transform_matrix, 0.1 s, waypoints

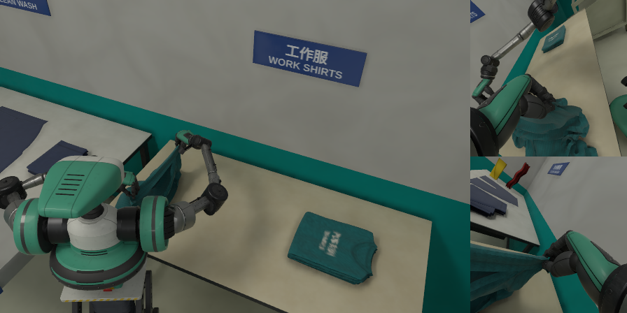R 699 -231 1034, 37 30 -88, 69 55 47, 0, tips 14 37 125, 22 52 126, 2 50 127, -13 48 122, -28 49 109. L 358 -48 1030, 0 -17 -99, -1 99 -17, 0, tips 15 -40 125, 22 -51 126, 5 -49 125, -12 -47 122, -28 -49 110. Base. Camera -918 -414 2336, 76 -5 -65, -5 -100 2
right matrix: -0.628 0.686 0.366 0.699 0.778 0.553 0.298 -0.231 0.002 0.472 -0.881 1.034; gripper: 0.000; thumb: 0.014 0.037 0.125; index: 0.022 0.052 0.126; middle: 0.002 0.050 0.127; ring: -0.013 0.048 0.122; little: -0.028 0.049 0.109
left matrix: -1.000 -0.006 -0.003 0.358 -0.005 0.986 -0.166 -0.048 0.004 -0.166 -0.986 1.030; gripper: 0.000; thumb: 0.015 -0.040 0.125; index: 0.022 -0.051 0.126; middle: 0.005 -0.049 0.125; ring: -0.012 -0.047 0.122; little: -0.028 -0.049 0.110
base: 0.000 0.000 0.000

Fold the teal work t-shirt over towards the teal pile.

right matrix: -0.626 0.687 0.370 0.698 0.780 0.551 0.296 -0.231 -0.001 0.474 -0.881 1.033; thumb: 0.021 0.080 0.099; index: 0.019 0.028 0.113; middle: 0.006 0.035 0.118; ring: -0.013 0.047 0.122
left matrix: -1.000 -0.006 0.001 0.358 -0.006 0.986 -0.169 -0.049 0.000 -0.169 -0.986 1.031; thumb: 0.021 -0.083 0.099; index: 0.017 -0.024 0.112; middle: 0.006 -0.037 0.118
base: -0.017 -0.033 0.000
